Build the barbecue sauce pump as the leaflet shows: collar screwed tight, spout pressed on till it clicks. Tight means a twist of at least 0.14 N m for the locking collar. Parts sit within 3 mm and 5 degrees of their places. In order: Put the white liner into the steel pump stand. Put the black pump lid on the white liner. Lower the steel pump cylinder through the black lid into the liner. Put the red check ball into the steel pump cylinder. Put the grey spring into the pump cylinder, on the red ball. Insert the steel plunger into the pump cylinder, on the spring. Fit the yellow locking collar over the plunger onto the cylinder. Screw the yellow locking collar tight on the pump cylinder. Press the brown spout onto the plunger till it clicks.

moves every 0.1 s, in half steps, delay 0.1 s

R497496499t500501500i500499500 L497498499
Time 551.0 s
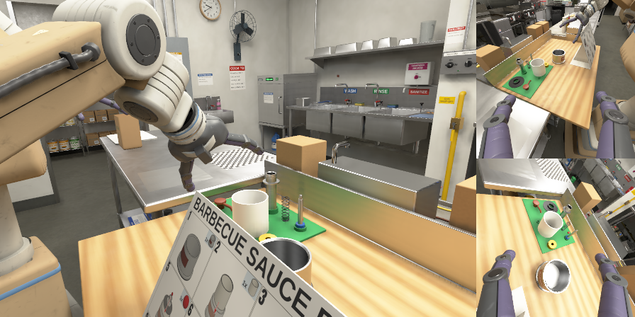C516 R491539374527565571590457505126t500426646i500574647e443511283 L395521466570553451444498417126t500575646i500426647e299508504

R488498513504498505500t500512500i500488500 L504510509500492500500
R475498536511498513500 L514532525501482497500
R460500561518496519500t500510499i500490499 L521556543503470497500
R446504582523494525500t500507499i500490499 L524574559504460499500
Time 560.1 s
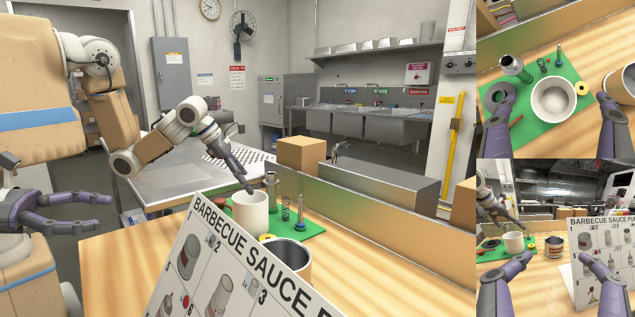C516 R439549354596520521522500402075t500454646i500545646e318554347 L502567431555583504507500400126t500575646i500426647e416553450

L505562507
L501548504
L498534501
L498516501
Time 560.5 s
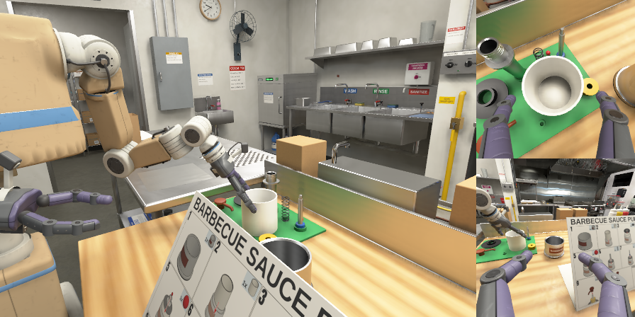C516 R439549354596520521522500402075t500454646i500545646e318554347 L503580432555583504507500400126t500575646i500426647e411553452

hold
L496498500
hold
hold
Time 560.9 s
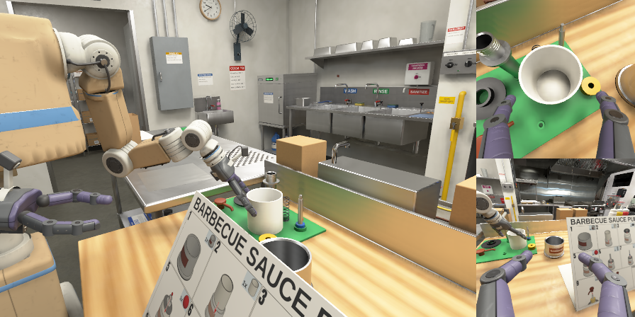C516 R439549354596520521522500402075t500454646i500545646e318554347 L503583432556583504507500400126t500575646i500426647e410553453

L512496504501498497500
L526496505500494496500
L533496506500494494500
L531496507502494493500
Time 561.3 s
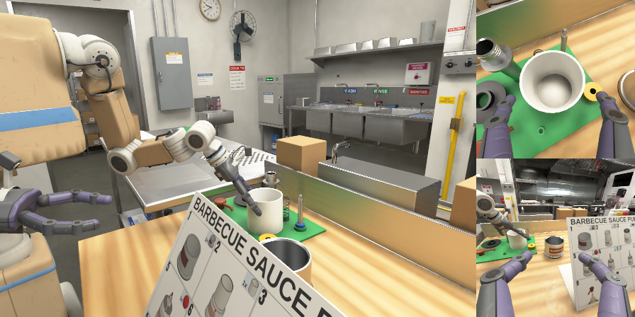C516 R439549354596520521522500402075t500454646i500545646e318554347 L507583433557582506510500400126t500575646i500426647e413552455

L528496506502494493500
L524496506500494496500
L514496503
hold
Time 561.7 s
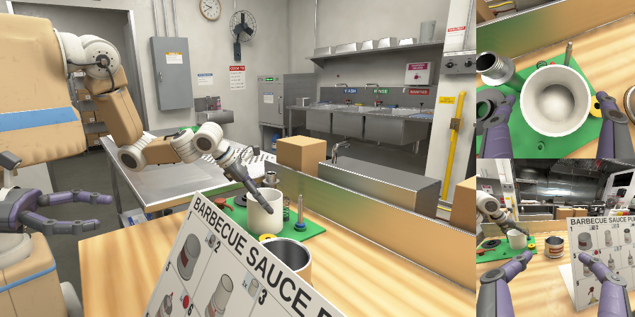C516 R439549354596520521522500402075t500454646i500545646e318554347 L514583434560580509514500401126t500575646i500426647e419551458

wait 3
Lt500495500i500505500
hold
Lt500495500i500505500
Lt500496500i500504500
Li500504500
Lt500497500i500504500
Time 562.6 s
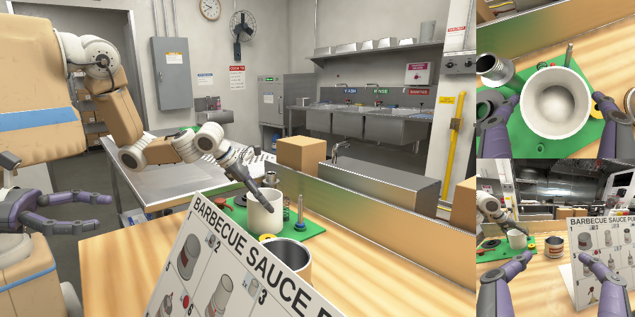C516 R439549354596520521522500402075t500454646i500545646e318554347 L514583434560580509514500401117t500567646i500433647e419551458

Lt500497500i500504500
Lt500497500i500504500
Lt500497500i500504500
Lt500497500i500504500
Lt500497500i500504500
Lt500497500i500504500
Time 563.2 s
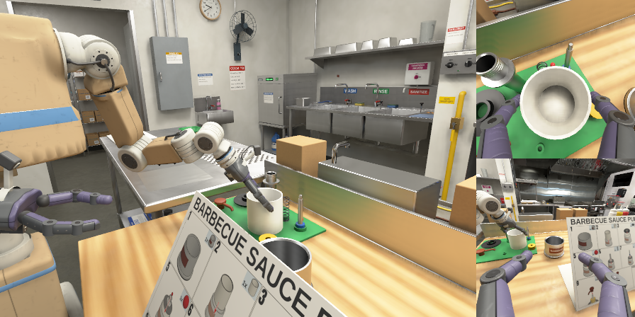C516 R439549354596520521522500402075t500454646i500545646e318554347 L514583434560580509514500401104t500561646i500441647e419551458

Lt500502500i500501500
Lt500497501i500508501
Lt500490501i500516501
Lt500486501i500522501
L497492499
L497470497500502500500t500485501i500523500
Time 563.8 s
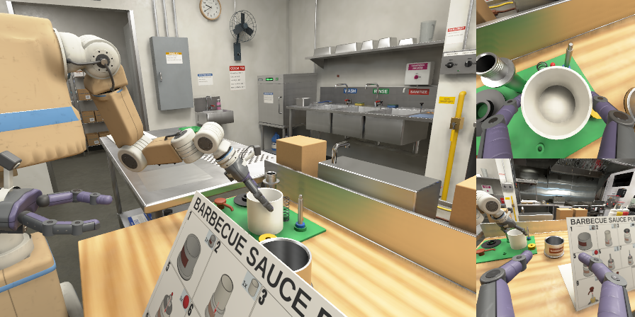C516 R439549354596520521522500402075t500454646i500545646e318554347 L514583434560580509514500401098t500559647i500444647e419551458

L497444493499506498500
L496422480500514500500
L497408465500520500500
L498410445502526499500
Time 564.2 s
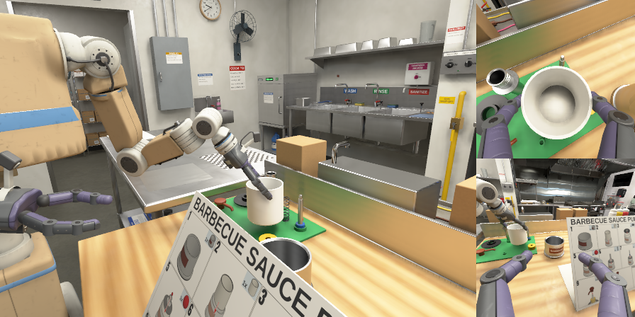C516 R439549354596520521522500402075t500454646i500545646e318554347 L514570431560580504507500400098t500559647i500444647e420553452

L501424431502528499500e542500432
L502436418500532500500e543496429
L501452409500532500500e538492438
L499466399500532500500e531490443
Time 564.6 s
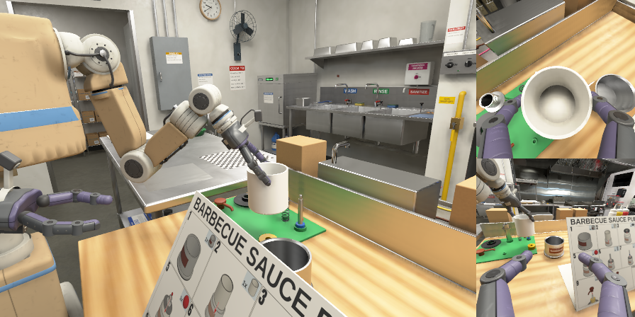C516 R439549354596520521522500402075t500454646i500545646e318554347 L514557418560580494489501401098t500559647i500444647e429553438

L499480399500532500500e523490444
L499492399498532501500e515492447
L500502397497530499500e510492449
L499512401497528499500
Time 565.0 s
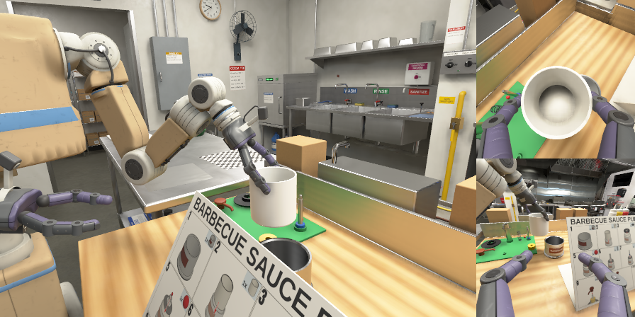C516 R439549354596520521522500402075t500454646i500545646e318554347 L515553393556580478463501407098t500559647i500444647e435551426

L500520408500524500500
L498524425500516500500
L498522451497508499500
L497510477
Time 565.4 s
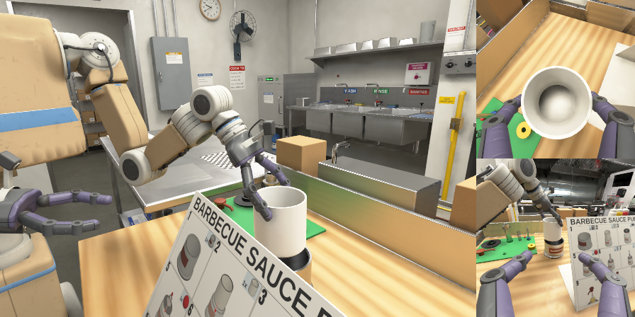C516 R439549354596520521522500402075t500454646i500545646e318554347 L516558375552580471450501414098t500559647i500444647e436549420

L495500493
L496496500500500500500
L496496501
hold
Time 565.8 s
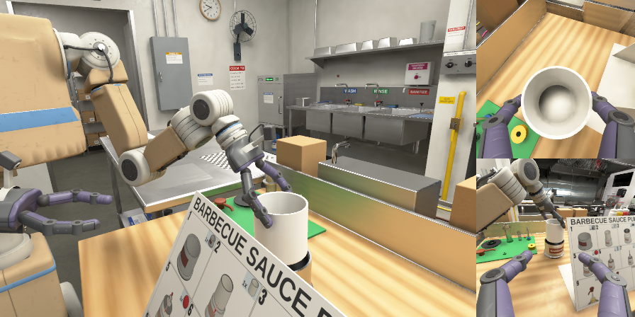C516 R439549354596520521522500402075t500454646i500545646e318554347 L516559373552580469449500414098t500559647i500444647e436549419

L499500503
L500504504
L499508503
L498512501
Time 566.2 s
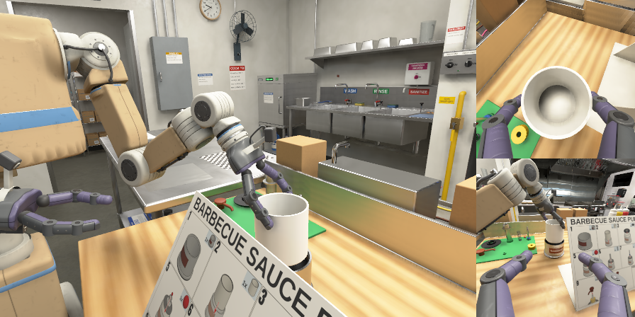C516 R439549354596520521522500402075t500454646i500545646e318554347 L516561373552580469449500414098t500559647i500444647e436549419

L496524501
L496536501
L496550501
L498558501
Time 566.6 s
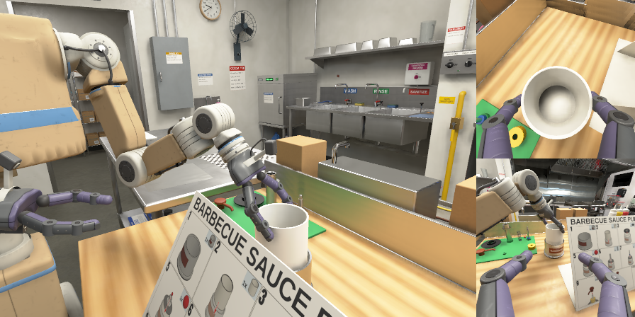C516 R439549354596520521522500402075t500454646i500545646e318554347 L517566373552580470449500414098t500559647i500444647e433550421

L496558501
L496548501
L496530500
L496516500
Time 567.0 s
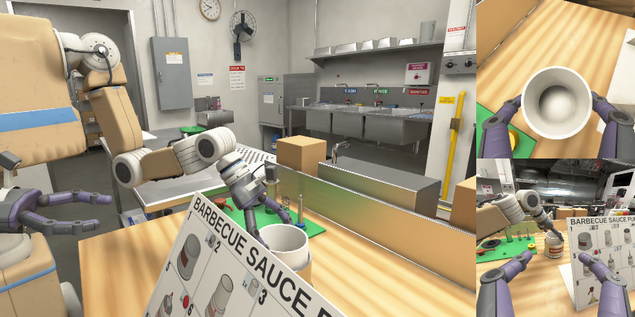C516 R439549354596520521522500402075t500454646i500545646e318554347 L517579373552580470449500414098t500559647i500444647e430552424

hold
L498498501
hold
hold
Lt500489500i500517500
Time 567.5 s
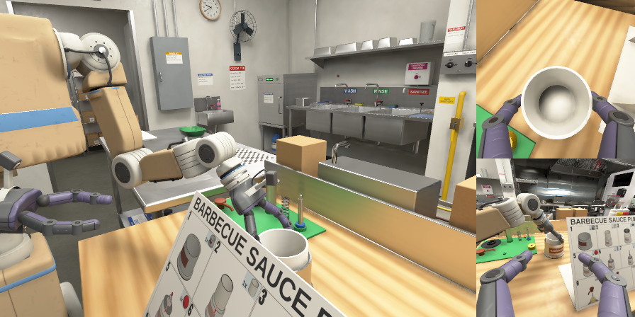C516 R439549354596520521522500402075t500454646i500545646e318554347 L517581373552580469449500414098t500559647i500444647e429552424

L496494501t500496500i500506500
Lt500501500i500499500
L494490502t500503500i500497500
L484474509t500505500i500495500
L471456520t500507500i500491500
L475450545500494500500t500505500
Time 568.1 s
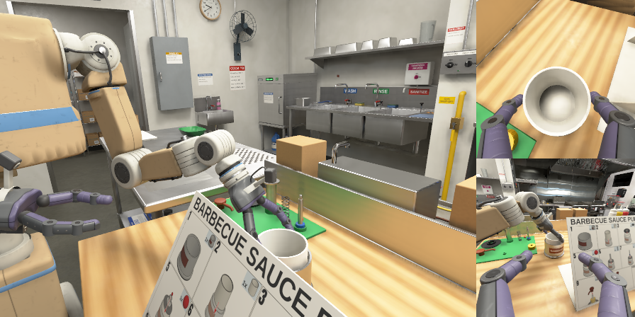C516 R439549354596520521522500402075t500454646i500545646e318554347 L516579374552580469449500414105t500563646i500441647e428552425

L486456568500488500500t500502500
L497468585500482500500
L503476600502476499500
L508484607502470499500
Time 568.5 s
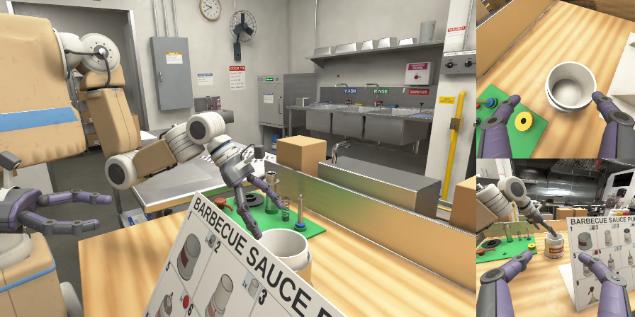C516 R439549354596520521522500402075t500454646i500545646e318554347 L512571385554579472454500411117t500568646i500434647e424554426

L507488609500468500500
L503494611500468500500
L497500607502468499500
L493506608501466497500
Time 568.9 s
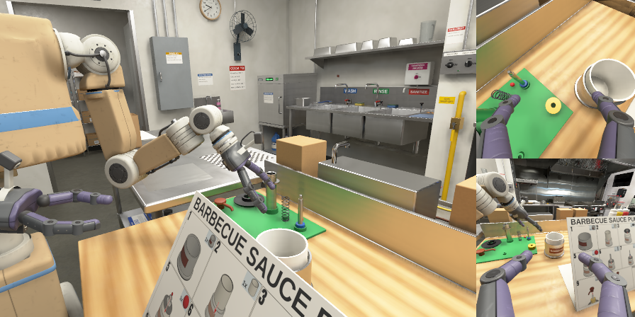C516 R439549354596520521522500402075t500454646i500545646e318554347 L514569410559579486477500403117t500568646i500434647e421555432

L488510606499464498500e475500545
L481514604500464500500
L477518604502466499500
L472524602502468499500
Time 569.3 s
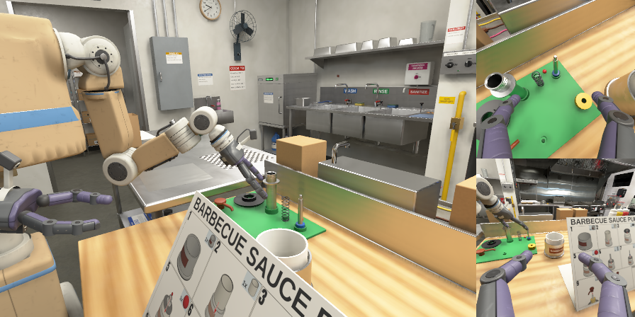C516 R439549354596520521522500402075t500454646i500545646e318554347 L512571431561579499499500400117t500568646i500434647e415555440

L467528601501466497500
L462530595501468497500
L459532596502470499500
L460536594500472500500
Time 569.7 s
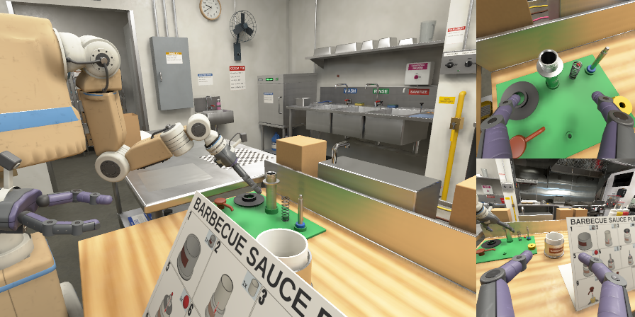C516 R439549354596520521522500402075t500454646i500545646e318554347 L505578455560578516526500403117t500568646i500433647e405554446

L464538588500476500500e477502453
L471538568502484499500e490500463
L482528548502492499500e499500477
L489516526e501502487
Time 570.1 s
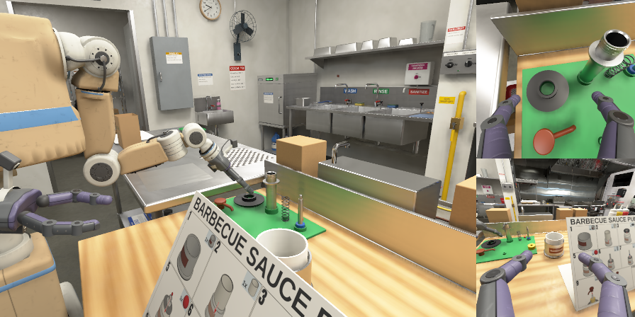C516 R439549354596520521522500402075t500454646i500545646e318554346 L497586472557578525541500409117t500568646i500433647e401554437

L493504509500498500500
hold
hold
L503502503t500493500i500505500
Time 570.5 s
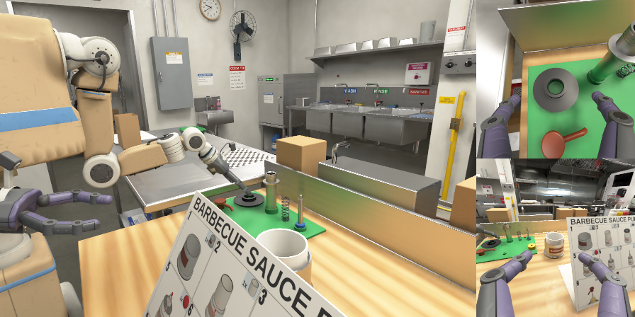C516 R439549354596520521522500402075t500454646i500545646e318554347 L496589476556578527543500410117t500568646i500433647e401555435

L509510505t500487500i500511500
L511518506i500511500
L514520507t500493500i500511500
L516522509t500496500i500511500
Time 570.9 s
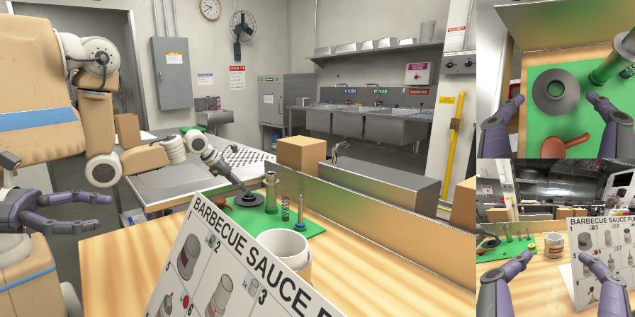C516 R439549354596520521522500402075t500454646i500545646e318554347 L498591477556578527543500410097t500556646i500443647e403555436

L517524510t500496500i500511500
L516520509t500494500i500504500
L513518506t500493500i500504500
L509512505t500502500i500504500
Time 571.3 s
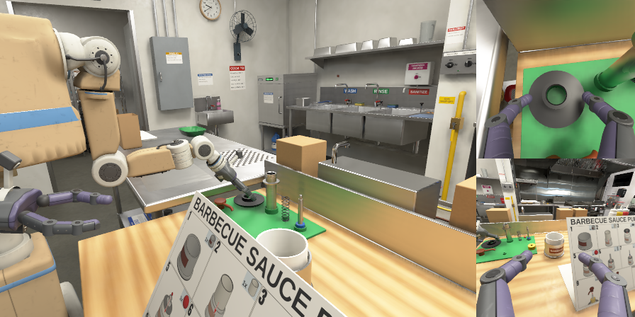C516 R439549354596520521522500402075t500454646i500545646e318554347 L502597479556578527543500410080t500551646i500454647e406555438

L506508504t500498500i500512499
Lt500498500i500501500
L498498501t500495500
Li500495500
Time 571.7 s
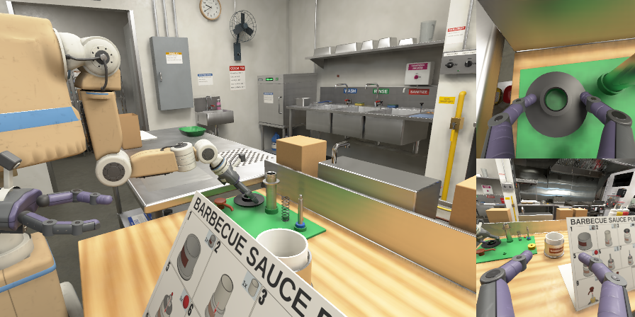C516 R439549354596520521522500402075t500454646i500545646e318554347 L504600480556578527543500410070t500547646i500461647e408555438

hold
Lt500496500i500505500
Lt500496500i500505500
Lt500495500i500505500
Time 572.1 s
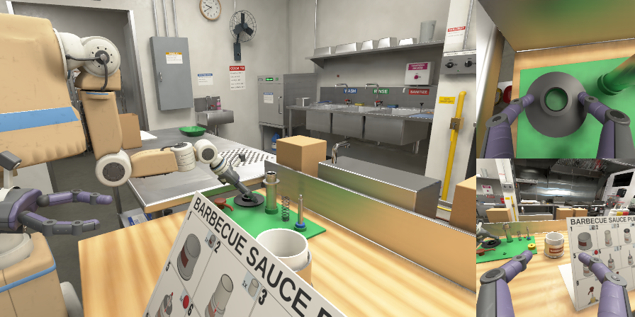C516 R439549354596520521522500402075t500454646i500545646e318554347 L504600480556578527543500410070t500544646i500457647e408555438

Lt500495500i500505500
Lt500495500i500505500
Lt500495500i500505500
Lt500495500i500505500
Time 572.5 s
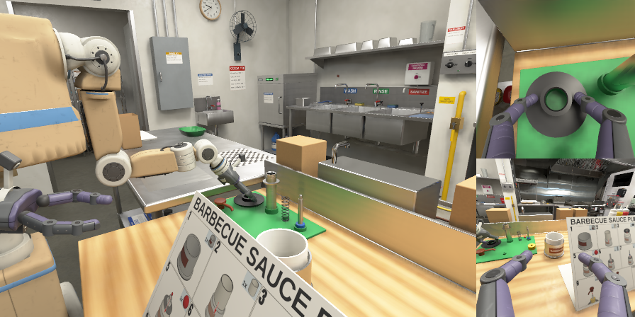C516 R439549354596520521522500402075t500454646i500545646e318554347 L504600480556578527543500410057t500538646i500464647e408555438

Lt500495500i500505500
Lt500494500i500505500
Lt500497499i500504499
Lt500491498i500514497
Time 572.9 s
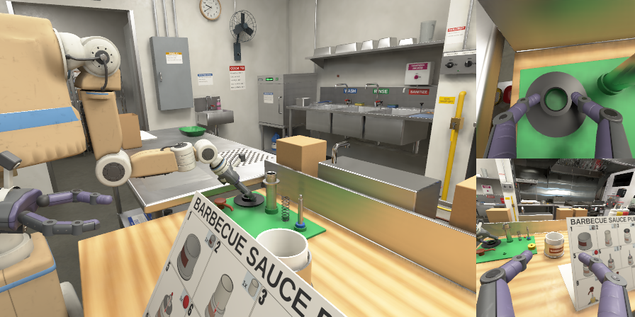C516 R439549354596520521522500402075t500454646i500545646e318554347 L504600480556578527543500410049t500533647i500468647e408555438

Lt500485495i500523493
L497492499t500483495i500526492
L493470488500504500500t500482495i500526492
L488448470500508500500
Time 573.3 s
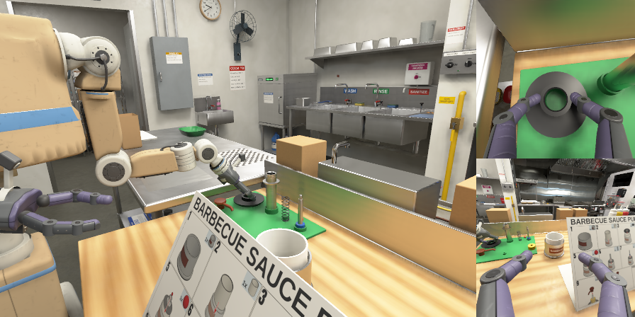C516 R439549354596520521522500402075t500454646i500545646e318554347 L504599479556578527543500410045t500531646i500469646e408555438

L482434445500514500500
L479430425500520500500
L478434412500524500500
L479438405500526500500
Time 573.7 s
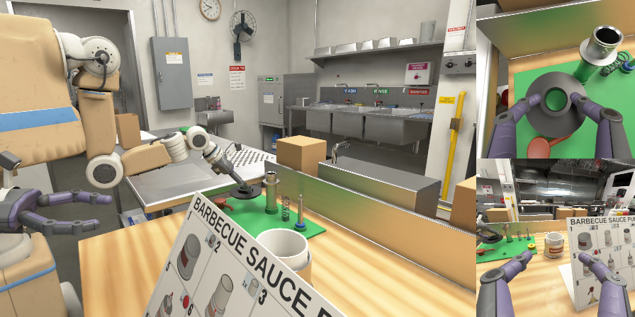C516 R439549354596520521522500402075t500454646i500545646e318554346 L501585466559578520532500405045t500531646i500469646e404555434

L482446402500528500500
L488450399500530500500
L492452393500530500500
L497456396498530501500
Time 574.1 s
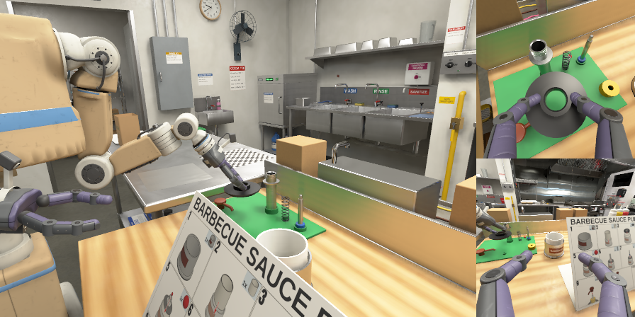C516 R439549354596520521522500402075t500454646i500545646e318554347 L498574445562578508512501401045t500531646i500469646e400554432

L502460392498532501500
L510464389498532501500
L517470390500534500500
L523474390497534499500
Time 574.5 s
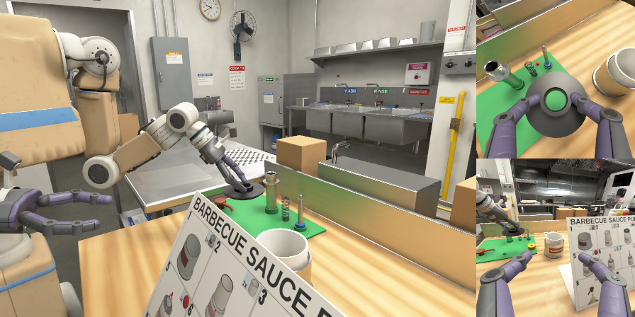C516 R439549354596520521522500402075t500454646i500545646e318554347 L500567422561579494489501401045t500531646i500469646e405555433

L527478390497532499500
L530484391500530500500
L533492394500528500500
L538498395498528501500
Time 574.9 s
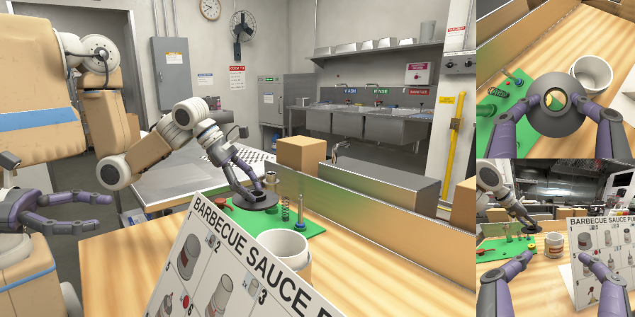C516 R439549354596520521522500402075t500454646i500545646e318554347 L506564402559579482470501405045t500531646i500469646e417555428

L538510396497526499500
L534520402497522499500
L524524424497516499500
L512524448498510501500
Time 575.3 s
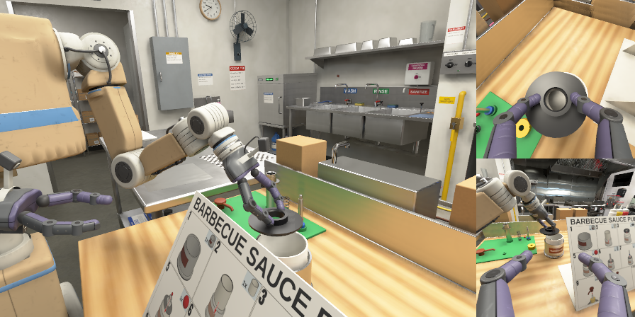C516 R439549354596521521522500402075t500454646i500545646e318554347 L515567378554579470451500413045t500531646i500469646e430552423

L502516473
hold
L496498501499500498500
hold
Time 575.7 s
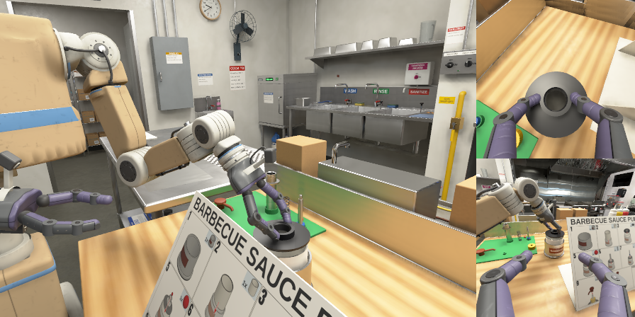C516 R439549354596520521522500402075t500454646i500545646e318554347 L517570373553579468449500414045t500531646i500469646e433551423

hold
L498500501
L499504503501500502500
L499508503
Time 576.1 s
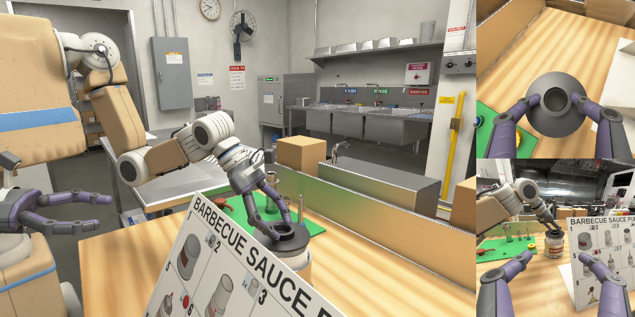C516 R439549354596520521522500402075t500454646i500545646e318554347 L517571373553579469449500414045t500531646i500469646e433551424

L496510501
L496510501
L496508500
hold
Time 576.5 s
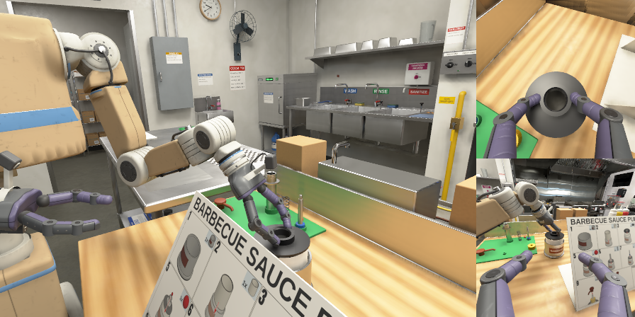C516 R439549354596520521522500402075t500454646i500545646e318554347 L517574373552579469449500414045t500531646i500469646e433551425

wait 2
Lt500491498i500514497
L496494501t500499500i500501500
Lt500502500i500498500
L494492502t500504500i500496500
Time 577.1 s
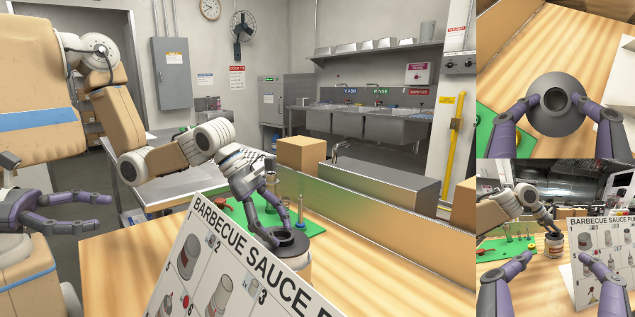C516 R439549354596520521522500402075t500454646i500545646e318554347 L516574373553579469449500414048t500532646i500468647e432551425

L484474509t500509500i500492500
L474456521
L479452540499494498500t500505500
L495458562499488498500t500501500
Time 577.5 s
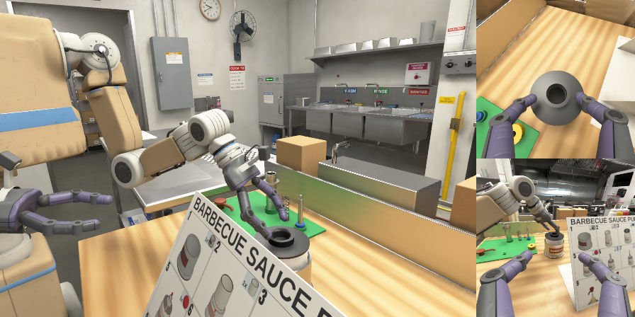C516 R439549354596520521522500402075t500454646i500545646e318554347 L513568376553579469449500414063t500541646i500461647e430552423

L512472585499480496500
L524482598498474494500
L528488607497470493500
L526492608499468492500
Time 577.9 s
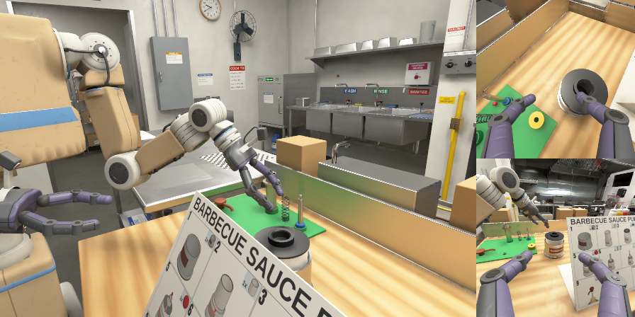C516 R439549354596520521522500402075t500454646i500545646e318554347 L517563394560577476463499407065t500541646i500460647e426553422

L518494611499466492500
L511494608499466492500
L501496610499466492500
L490496610501466491500
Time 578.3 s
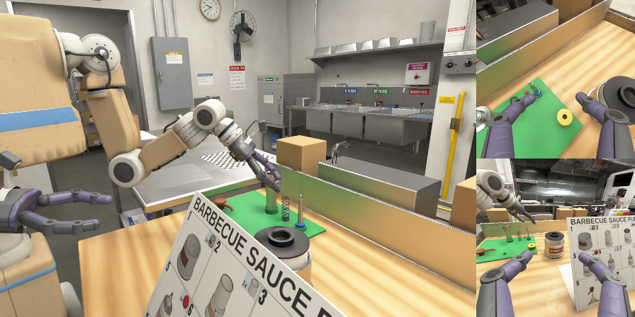C516 R439549354596520521522500402075t500454646i500545646e318554347 L520563418568573490487500401065t500541646i500459647e423554431

L481498609501466491500
L475498609501468491500
L468500603501472491500
L466504598502476493500e450492541
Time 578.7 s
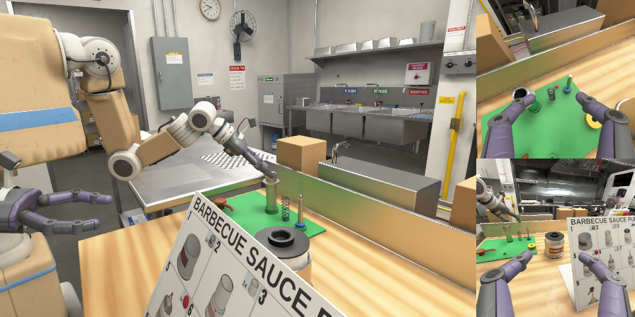C516 R439549354596520521522500402075t500454646i500545646e318554347 L517563439572569505508500400065t500541646i500459647e416554447

L473508578502484495500e462500496
L482514557501490497500e475508458
L489510526e490506463
Le497500488
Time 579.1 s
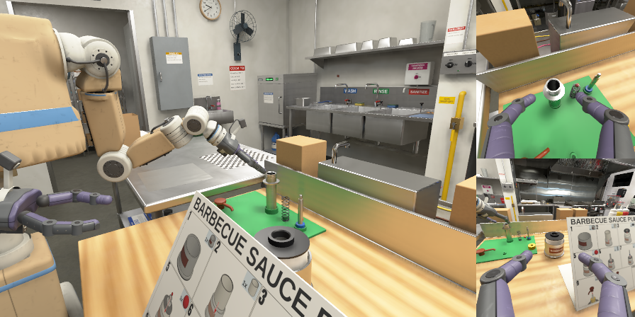C516 R439549354596520521522500402075t500454646i500545646e318554346 L512565455574566515520499402065t500541646i500459647e407554446

L497496503
L497496503
L499498503t500495500i500505500
L514510503
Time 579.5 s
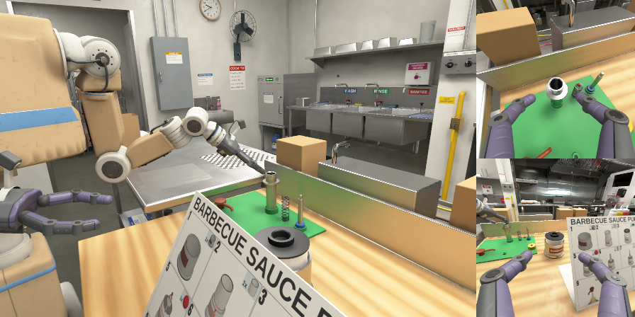C516 R439549354596520521522500402075t500454646i500545646e318554347 L511566457573566516521500402065t500541646i500460647e407554445

L530524505i500505500
L533530508t500496500i500507499
L531526507t500499500i500501500e521494526
L526520505e519494520
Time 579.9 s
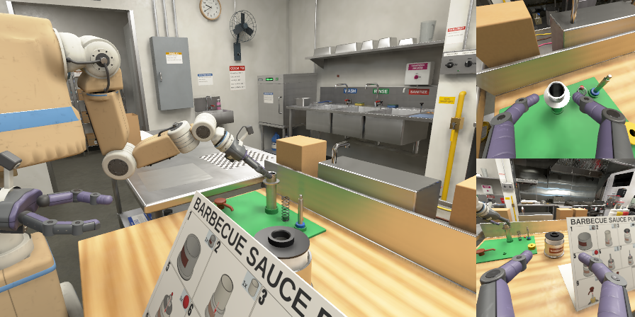C516 R439549354596521521522500402075t500454646i500545646e318554347 L518572458573566516521500402052t500535646i500467646e410554449

L517514506e517498510
L507506502e509500501
L500500500e504500499
Le502500499
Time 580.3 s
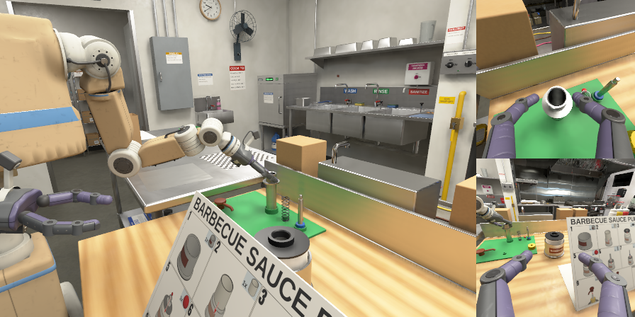C516 R439549354596520521522500402075t500454646i500545646e318554347 L521575459573566516521500402054t500535646i500465647e413553452

hold
Lt500495500i500505500
L497496499
L499498496t500495500i500505500
Lt500495500i500505500
